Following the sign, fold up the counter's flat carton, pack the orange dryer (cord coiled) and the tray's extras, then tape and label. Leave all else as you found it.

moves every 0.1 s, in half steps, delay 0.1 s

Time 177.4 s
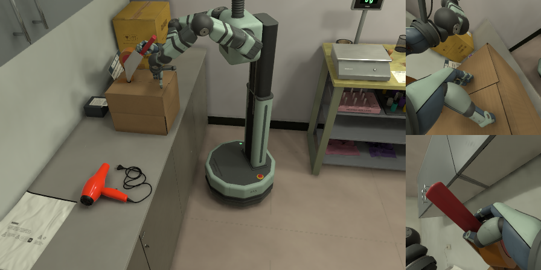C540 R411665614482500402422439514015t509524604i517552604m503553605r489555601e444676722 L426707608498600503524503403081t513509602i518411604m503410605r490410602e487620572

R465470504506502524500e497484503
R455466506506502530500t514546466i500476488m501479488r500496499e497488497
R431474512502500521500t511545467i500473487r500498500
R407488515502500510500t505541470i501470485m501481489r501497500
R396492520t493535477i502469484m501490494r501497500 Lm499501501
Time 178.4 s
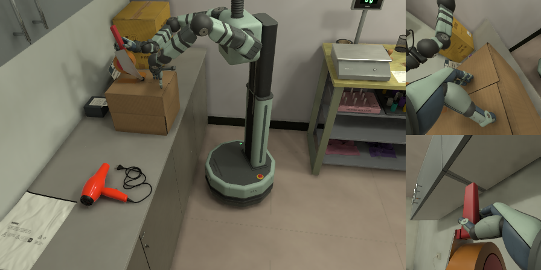C540 R383662618482500402427433513000t537535598i516553604m506539601r490545599e442672719 L426707608498600503524503403081t514509602i518411604m504410605r490410602e487620572

R529518497495502472500
R528514495496500480500
R526506495e502510504 Lt503497501m499501500
R526504494t487536474m501491494r500498500e503514503
R530500494501500502500e503510501
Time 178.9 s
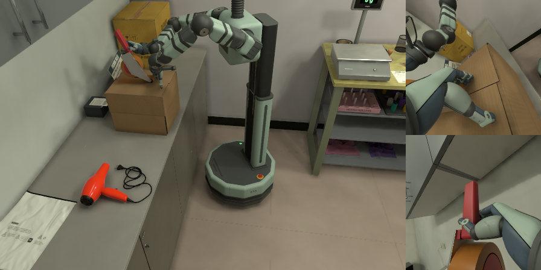C540 R390666617481500402416448516000t535536599i515554605m504540602r490543599e443673722 L426707608498600503524503403081t514509602i518411604m503411605r490410602e487620572

R538500493502500504500
R546500491 Lr499500499
R548500491502498504500m502489493r500498500 Lm500501501
R546500491 Lr499500500
R546500490502500504500 Lt502498500
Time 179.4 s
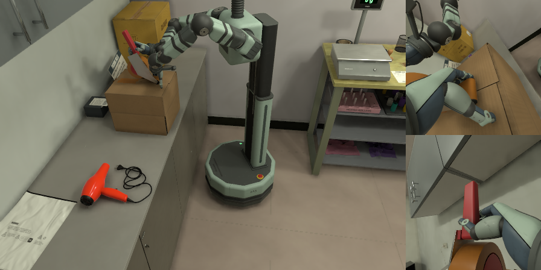C540 R400667615482500402418445516000t535536599i515554605m503540602r490541600e444675723 L426707608498600502524503403081t514509602i518411604m503410605r490410601e487620572

R547500489502500504500r500498499
R548500491502498504500
R547508489502496504500t488535475i502468484m502488491
R542512487t489533476m502485490 Lt505498501
R529518486t488534474m502487493 Lr500501500
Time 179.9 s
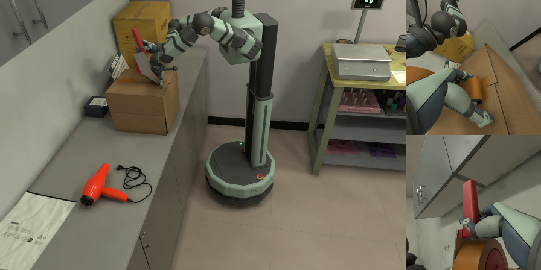C540 R409665614480499402420442517000t534538599i515558606m502545604r490539599e444677722 L427707608495600503523504403081t510508602i518411604m503411606r489409602e488619572

Lm501499500
hold
R513520490 Lm500499499
Lr501500500
hold
hold
Lr500501501
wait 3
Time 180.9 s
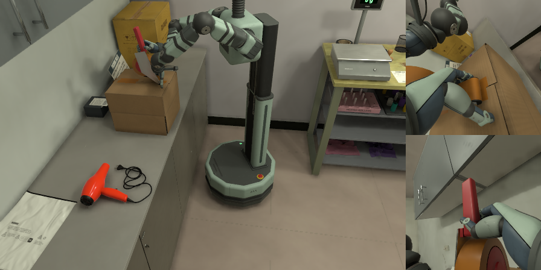C540 R410664614479499402421442517000t534540599i515559606m503546605r490539599e444677721 L427707608494600502523503403081t512508602i518411604m503410605r490410602e488619572

hold
hold
Lt506499500
hold
Lr499501500
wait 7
Lr500501500
Lt505499501
hold
hold
hold
Lt505498500
hold
hold
hold
Lr500500501
hold
hold
Lr501501500
hold
hold
Lt505498501r500501500
hold
hold
hold
Lr499500500
hold
hold
hold
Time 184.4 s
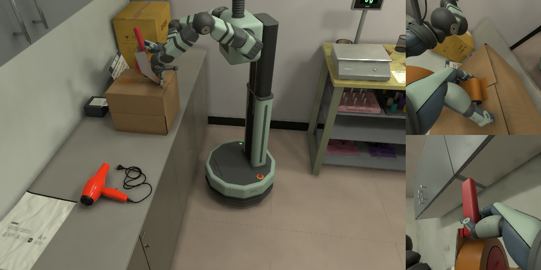C540 R410664614479499402421442517000t534540599i515559606m503547605r490539599e444677721 L427707608494600502523503403081t511508602i518411604m503410605r489410602e488619572

hold
hold
hold
hold
hold
hold
hold
Lr500501501
hold
hold
hold
Lr500501500
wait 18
Lr500501500
hold
hold
hold
hold
hold
hold
hold
hold
hold
Lr499500500
hold
hold
hold
hold
hold
hold
Lr501500500
hold
hold
hold
hold
hold
hold
hold
hold
hold
Lr499501501
hold
hold
hold
hold
hold
hold
R505516491
R500510494
R490504496 Lr500502500
R480496500
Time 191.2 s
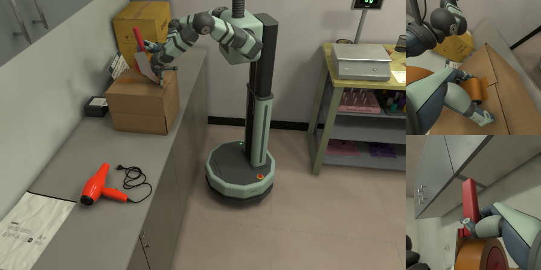C540 R410664614480499402420442517000t534539599i515558606m503546605r490539599e444676721 L427707608494600502523503403081t512508602i518411604m503410605r489410602e488619572

R467486505
R454478510 Lr501500500
R447476514i502468484m501489493e499486507
R443480513
R439484515502500499500 Lt500498500
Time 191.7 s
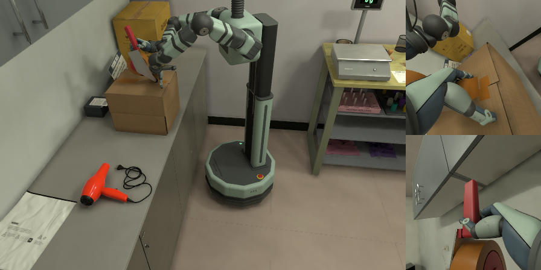C540 R400661615482499402420442515000t535538599i514555606m504543604r490539599e443673723 L426707608497600502524502403081t515509602i518411604m503410605r490410602e488620572

R435482515 Lm501500501r499500500
R435486515
R438488513
R446490510t485534474i501470485m499491495
R458490509 Lt500498500
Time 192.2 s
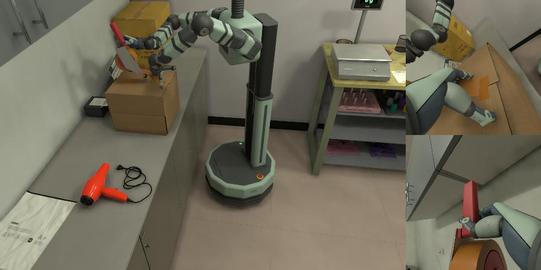C540 R383658618482500402420442515000t537538599i515555605m505542603r490539599e443669722 L426707608498600503524503403081t515509602i518411604m503410605r489410602e488620572

R478494505 Lm501501500
Lt499498500
hold
Lt499497501
hold
Lt499497501
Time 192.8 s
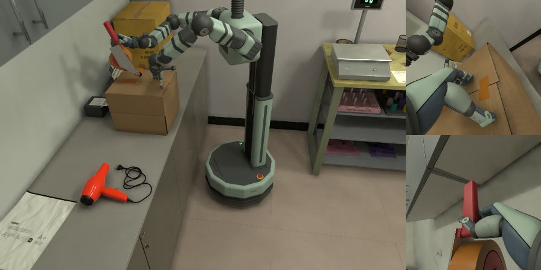C540 R377657619482500402420442515000t537538598i516554605m506542603r490539599e442668720 L426707608498600503524503403081t515509602i518411604m503410605r489410602e488620572

Lt498496501
R501500497
hold
hold
Rt485534473m498492496 Lt498497500
hold
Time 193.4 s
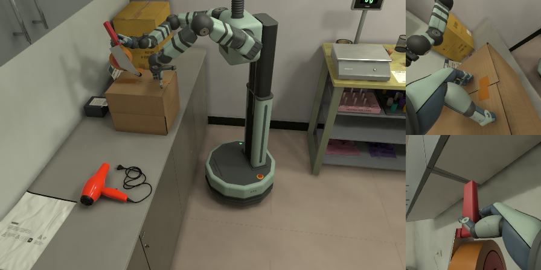C540 R377657619482500402420442515000t537538598i516554605m506542603r490539599e442668720 L426707608498600502524503403081t514509602i518411604m503410605r489410602e488620572

hold
Rt486534473m502496498 Lm500502501
hold
hold
Lt497497501
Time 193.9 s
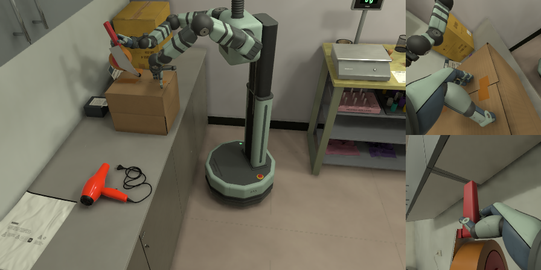C540 R377657619482500402420442515000t536538599i514555605m503541603r490539599e442668720 L426707608498600503524503403081t514509602i518411604m503410605r489410602e488620572

hold
Lm501502501
hold
Lt497497500
hold
hold
Rt485534472i502469484
hold
hold
Lt496497500
Lm501501500
hold
Lt496497501
hold
Lt496496501
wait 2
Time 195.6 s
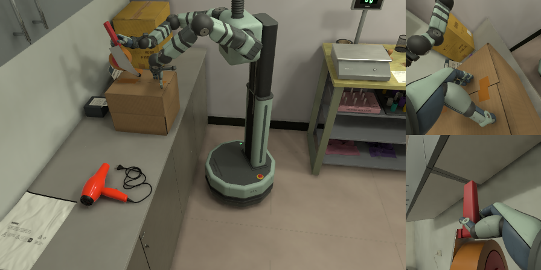C540 R377657619482500402420442515000t536538599i514555605m503541604r490539599e442669720 L426707608498600503525503403081t514509602i518411604m503411605r489410602e488620572

hold
hold
Rt485535471 Lt496497500
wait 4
Lt495497500
hold
hold
R503494501t486535470m501496498
R505472507502500504500
R509446516501498508500
R519430540504496516500
R528430566507492521500e518468564 Lm501501501
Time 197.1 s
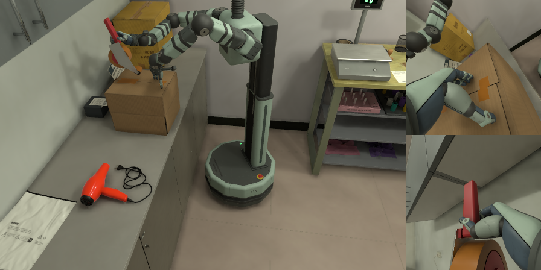C540 R378652620482500402421440514000t536538599i514555605m504542604r490539599e442666722 L426707608498600503525503403081t513509602i518411604m503410605r489410602e488620572

R537434584509492520500e528472582
R542444591507492517500
R546454594505494513500
R547466595506494508500
R551474596505496507500
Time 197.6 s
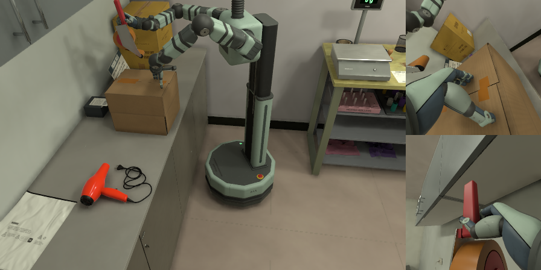C540 R387637641488504401431428506000t536538598i514555605m504542604r490539599e450658742 L426707608498600503525503403081t513509602i518411604m503410605r489410602e488620572

R554482597506498504500 Lt495496500
R556494596506500504500
R557500595504502505500
R558512593504504505500 Lm501501500
R560518590505506507500
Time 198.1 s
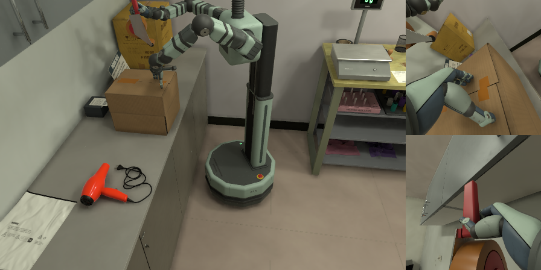C540 R401634667488507401434425502000t536538598i514555605m504542604r490539599e470657763 L426707608498600503525503403081t513509602i518411604m503410605r489410602e488620572

R561530587507506506500
R563536582505508507500 Lt494496500
R563544578505510507500
R561552574505512507500e601508523
R561558572506512508500t485535469i501469484e598500515
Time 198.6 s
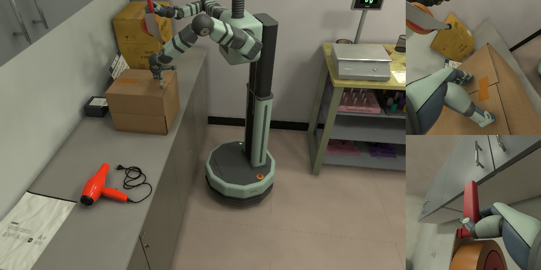C540 R416642690480511403439421504000t536538598i514555605m504542604r490539599e496662776 L426707608498600503525503403081t513509602i518411604m503410605r489410602e488620572

R561564568506514508500e592494507 Lt495496501
R561568561504514509500e583498502 Lm501502501
R561572557505516511500e575498499
R559574553505516513500
R558582550505518511500
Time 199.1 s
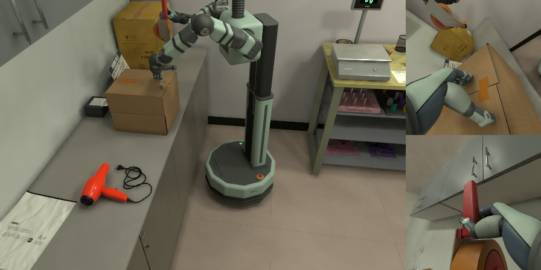C540 R432659708466512407446416509000t536538599i515555605m504542604r490539599e520662777 L426707608498600503525503403081t513510602i518411604m504411605r489410602e487620572

R556584546504518514500
R555588542505520513500 Lt495496500
R555590538505520513500
R554592536504520514500 Lm500501500
R553594534504520516500
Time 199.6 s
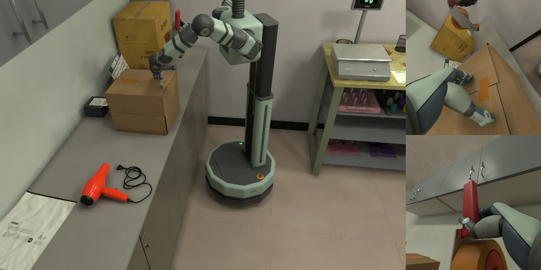C540 R447684722447510416459410515000t536538599i515555605m504542604r490539599e531668775 L426707608498600503525503403081t513509602i518411604m504410605r489410602e487621572

R552596530506520515500
R550596527506522515500e548592460
R549598523504522516500
R543600519504518514500
R533598512506514510500 Lt496497500
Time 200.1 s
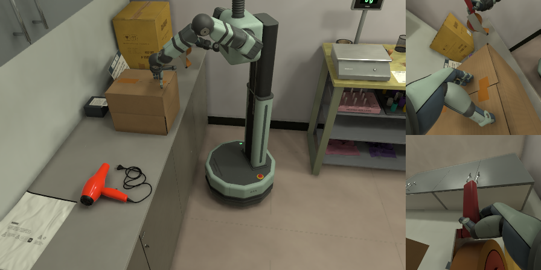C540 R459706731432505427474405518000t536538598i515555605m504542604r490539599e541686767 L426707608498600502525503403081t512509602i518411604m503410605r489410602e487620572

R510576492511506500500m500496499 Lm501501501
R487552473516500491500
R468524461523496484500
R463506453531496481500
R462502446534496477500 Lt497497500
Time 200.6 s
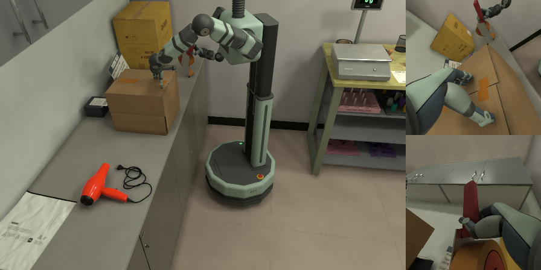C540 R460724728428513431473404509000t536538598i515555605m504542604r490539599e539696763 L426707608498600503525503403081t512509602i518411604m503410605r489410602e487620572

R464506446534496477500
R466510445534496477500
R467514447534496477500
R468518450534494477500
R470522459534494477500
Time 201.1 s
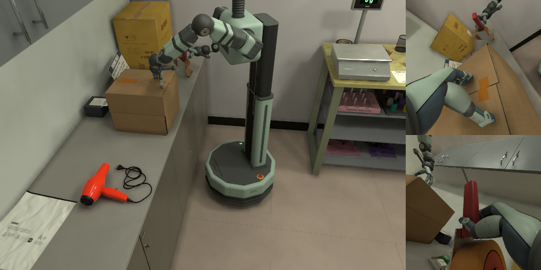C540 R450728715437546438454413481000t536538598i515555605m504542605r490539599e518677776 L426707608498600503525503403081t513509602i518411604m504410605r489410602e487620572

R473526468534496477500e420456501
R477530475532496478500e452468499
R481536491532496478500e493474503
R485540506534494477500e517480504
R489542524535496479500e528486504 Lt496496501
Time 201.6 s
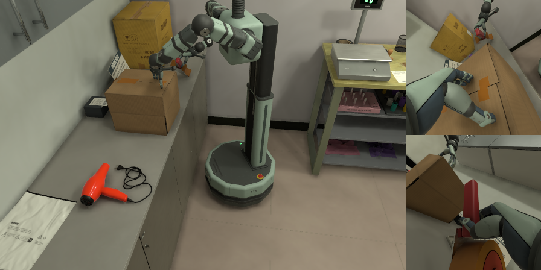C540 R444737708452574452440433457000t536538598i515555605m504542605r490539599e502667776 L426707608498600503525503403081t513509602i518411604m504410605r489410602e487620572

R491544534533496480500e523490503
R494548542534496477500e516492502
R497550545534496477500e504494500
R499552544532496478500
R501556543532496478500
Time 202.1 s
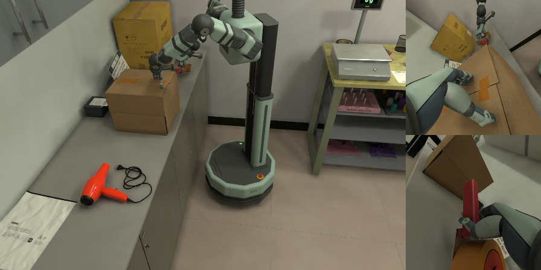C540 R442750717471592475431462439000t536538599i516556605m504543605r490539599e506664777 L426707608498600503525503403081t513509602i518411604m504411605r489410602e487620572

R502558536534496477500
R505558528532496478500m500494497 Lm499500500
R503550518527496482500 Lm499500500
R504538514522496486500
R502520506512498493500
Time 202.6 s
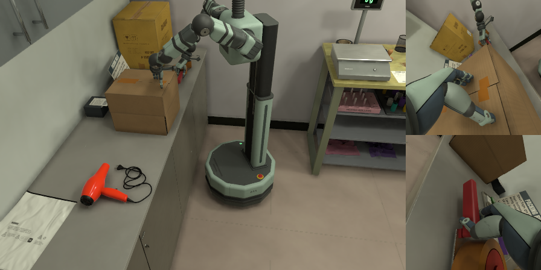C540 R444766727490600501429494430000t536538599i516556605m504543605r490539599e497665776 L426707608498600503525503403081t513509602i518411604m503411605r489410602e487620572

hold
hold
R503502501501500497500 Lm501500500
hold
hold
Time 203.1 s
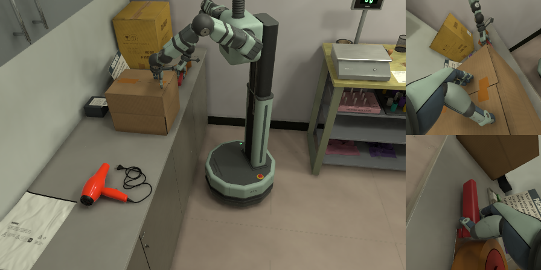C540 R444768728493600506430499429000t536538598i516556606m504543605r490539599e495665775 L426707608498600503524503403081t512509602i518411604m503411605r489410602e487620572

Lt497496500
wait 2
R503504501t489532476i501476491m500496498
Rt496509496i501493498m500499499 Lt498496501
Rt500499500i499500500m500501500
Ri499500500r500501500
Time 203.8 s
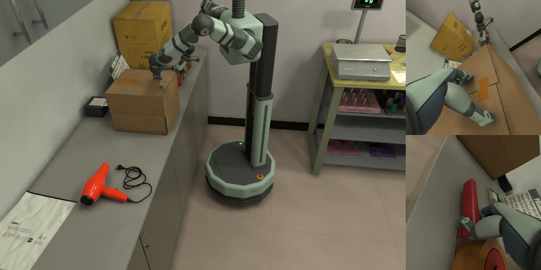C540 R444768728493600506430500429000t537538598i516557606m504543605r490539599e495665775 L426707608498600502525503403081t513509602i518411604m503410605r489410602e487620572

Rt498499500i500501500m500501500r500502500
Rm500501500 Lm500499501
Rt497495502i501503500m500505500r499506501
R501500497t490488504i501506499m500512500r499513502 Lt497496500
Rt482481506i502510499m500519500r499518503
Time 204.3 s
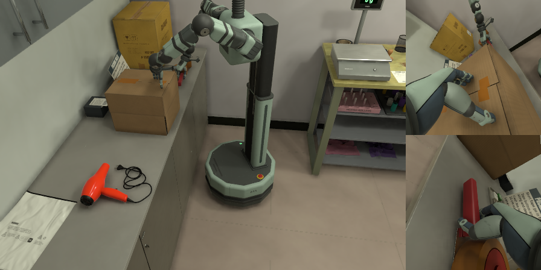C540 R444769728494600506430500429011t534531600i516561606m504549605r489545599e494665775 L426707608498600503525503403081t513509602i518411604m504410606r489410602e487620572

Rt480477504i502513499r500513502
Rt475477501i501511500m500512501r500516501 Lt497496501
Rt480478497i500509500m500510500r500514501
Rt485482496i500509500m500510500r500515501
Rt502495500i500507500m500509500r500511500
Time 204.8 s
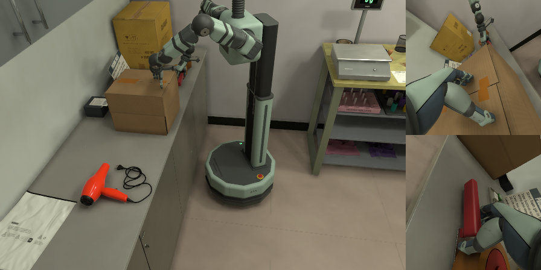C540 R444769728494600506430500429058t506502603i517576605m504568605r489567602e494665775 L426707608498600503524503403081t513509602i518411604m504411606r489410602e487620572

Rt506501501i500504500
Rt508505502i500499500 Lt497497500
Rt505504501 Lm500499500
Rt502503501i500497500
Ri500498500 Lt497496501
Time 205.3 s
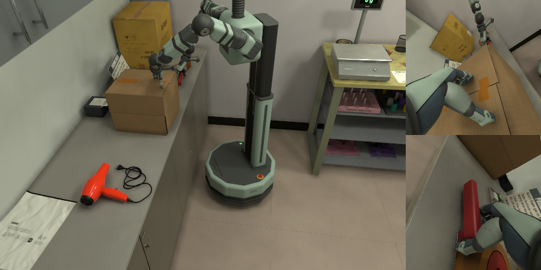C540 R444769728494600506430500429063t512502604i517579605m504576605r489576602e494665775 L426707608498600503525503403081t513509602i518411604m504410606r489410602e487620572

Ri500497500
Lm499500500
Ri500498500
Lt497496500m499499499
R498500496 Lt497497500
hold
Lt498496501m500499500
R502498499
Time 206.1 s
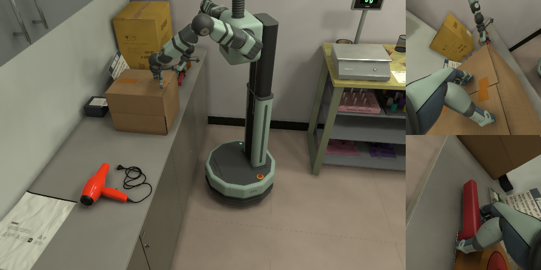C540 R444769728494600506430500429060t512503605i517576605m504576605r489576602e494665775 L426707608498600502524502403081t513509602i518411604m503410604r489410602e487620572

hold
Lm500499501
Lt498496500
hold
hold
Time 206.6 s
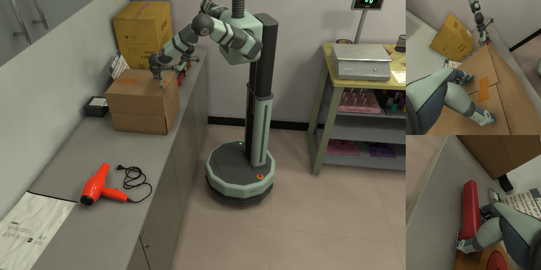C540 R444769728494600506430500429060t512503605i517576605m504576605r489576602e494665775 L426707608498600502524503403081t513509602i518411604m503410605r489410602e487620572

hold
hold
hold
hold
hold
hold
Lm500501501
hold
hold
Lm500501500
hold
Lm500502500
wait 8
Lm500503501
hold
hold
hold
Lt497497501
hold
hold
hold
Lt497495501
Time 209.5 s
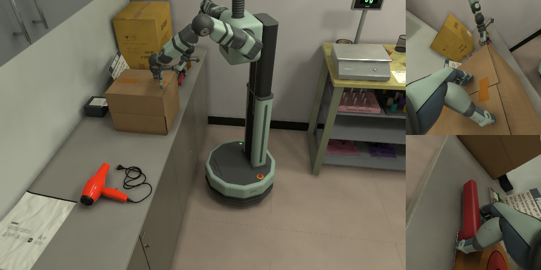C540 R444769728494600506430500429060t512503605i517576605m504576605r489576602e494665775 L426707608498600503524503403081t513510602i518411604m503411605r489410602e487620572

Lt497496500
hold
hold
hold
hold
hold
hold
hold
hold
hold
hold
Lm501502500
hold
hold
hold
hold
hold
hold
Lt497496501m500501501
hold
hold
Lm500501501
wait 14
Lm501500500
Lt498496500
hold
hold
hold
hold
Lm500501501
hold
hold
Lm500502501
Lt497497501
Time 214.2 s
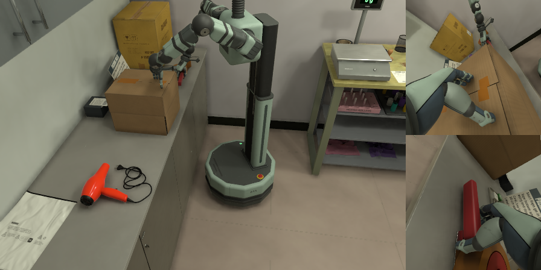C540 R444769728494600506430500429060t512503605i517576605m504576605r489576602e494665775 L426707608498600503524503403081t513509602i518411604m504410606r489410602e487620572

hold
hold
hold
Lm500501500
hold
Lt497496500
hold
hold
Lt497496501
Lt497496501
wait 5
Lm500500501
hold
hold
hold
hold
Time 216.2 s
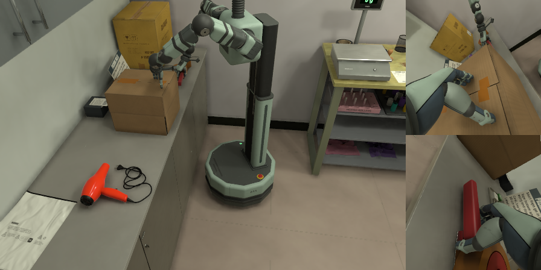C540 R444769728494600506430500429060t512503605i517576605m504576605r489576602e494665775 L426707608498600503525503403081t513509603i518411604m503410605r489410602e487620572

hold
Lm501500500
hold
hold
Lt498496500
hold
hold
hold
Lt497496501m500501500
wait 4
Lt497496500
hold
hold
Lt498496501
hold
hold
hold
Lm500500501
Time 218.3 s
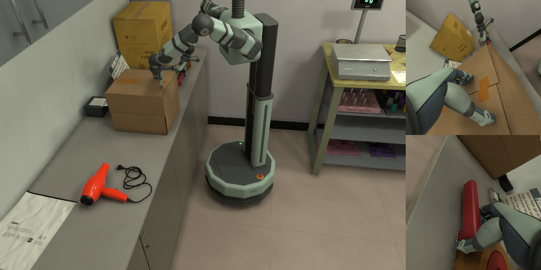C540 R444769728494600506430500429060t512503605i517576605m504576605r489576602e494665775 L426707608498600503524503403081t513509603i518411604m503410605r489410602e487620572

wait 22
Lm500499500
hold
hold
hold
hold
hold
hold
hold
hold
hold
hold
hold
hold
Lm500500499
hold
hold
hold
Lm500500501
hold
hold
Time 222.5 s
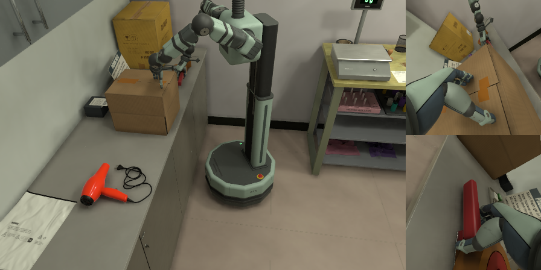C540 R444769728494600506430500429060t512503605i517576605m504576605r489576602e494665775 L426707608498600502524502403081t513510603i518411604m503410604r489410602e487620572

hold
hold
Lm500500501
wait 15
Lm501500500
hold
hold
hold
hold
hold
hold
hold
hold
Lm500500499
Lm499500500
hold
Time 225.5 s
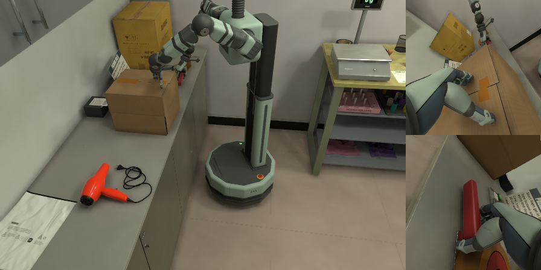C540 R444769728494600506430500429060t512503605i517576605m504576605r489576602e494665775 L426707608498600502525503403081t513510603i518411604m504410605r489410602e487620572

hold
hold
hold
Lm500500501
hold
hold
hold
hold
hold
Lm501500500
hold
hold
hold
hold
hold
hold
hold
hold
hold
Lm499500500
hold
hold
hold
hold
Lm500500501
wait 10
Lm501500500
hold
hold
hold
hold
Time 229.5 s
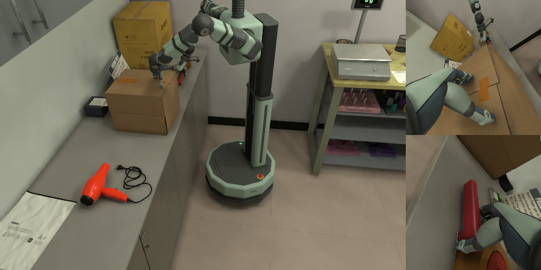C540 R444769728494600506430500429060t512503605i517576605m504576605r489576602e494665775 L426707608498600503525503403081t513509603i518411604m504410605r489410602e487620572

hold
hold
hold
hold
Lm500501500
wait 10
Lm499500501
hold
hold
Lt499497500
hold
hold
Lt499496501m500501500
hold
hold
hold
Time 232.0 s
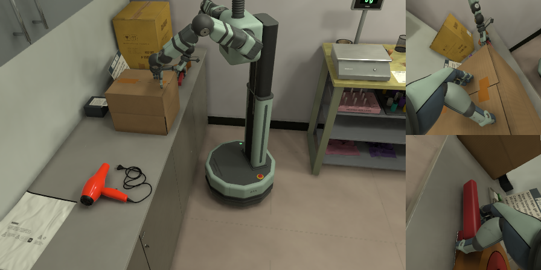C540 R444769728494600506430500429060t512503605i517576605m504576605r489576602e494665775 L426707608498600503524503403081t513510602i518411604m503411605r489410602e487620572

hold
Lt499496501
hold
hold
hold
hold
Lm500500501
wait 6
Lm500499500
hold
hold
hold
hold
hold
Lm500500499
hold
hold
Lt498496500m500499500
hold
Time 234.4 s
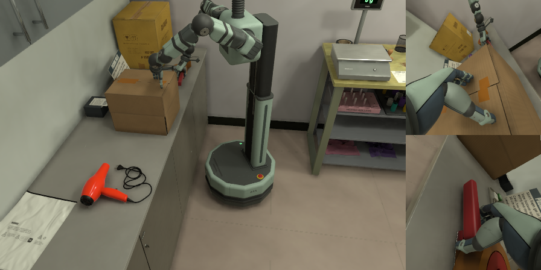C540 R444769728494600506430500429060t512503605i517576605m504576605r489576602e494665775 L426707608498600502524502403081t513509602i518411604m503410604r489410602e487620572

hold
Lt498496501m500500501
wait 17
Lt499496500
Lm500500501
hold
Lt499496501
hold
hold
hold
Lt498496501
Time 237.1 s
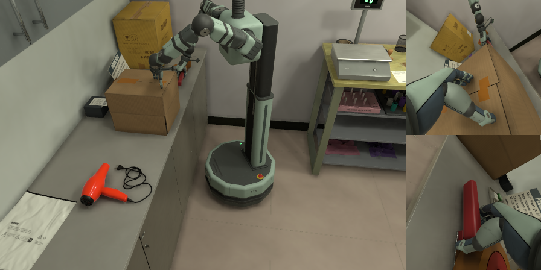C540 R444769728494600506430500429060t512503605i517576605m504576605r489576602e494665775 L426707608498600503524503403081t513509603i518411604m504410606r489410602e487620572

Lm500501500
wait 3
Lt498496500m499500500
hold
hold
R501500497498510501500t500501500i500497500m500498500r501498500
R500500496497520499500t500504500i500495500m500495500r501495500 Lm500501500
R500498496497528497500
R500498496497532497500t500504500r500497500 Lm500502500
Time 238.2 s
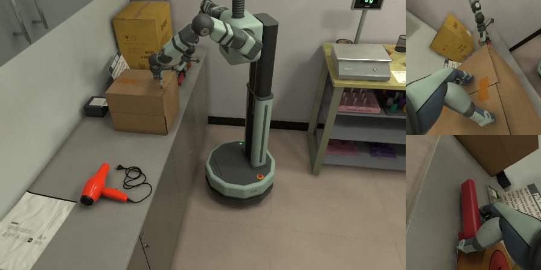C540 R444769728495600505424500435055t512505605i517572605m504573605r490573602e494665775 L426707608498600502524503403081t513509602i518411604m503410605r489410602e487620572

R500498496495536498500t501512499i500492500m500497499
R502498495495538498500t500500499i500499500m500499500
R502498495495538498500t500499500 Lm500502501
R502498495497536497500m500501500
R500498496497530497500
